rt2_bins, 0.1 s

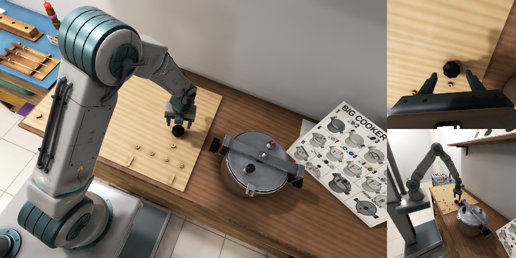R 496 -121 862, -1 0 -100, 26 -96 0, 71. Base. Camera 100 -247 1626, 46 7 -88, 36 -93 11

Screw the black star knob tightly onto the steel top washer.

0 128 129 128 128 128 128 84 128 128 128
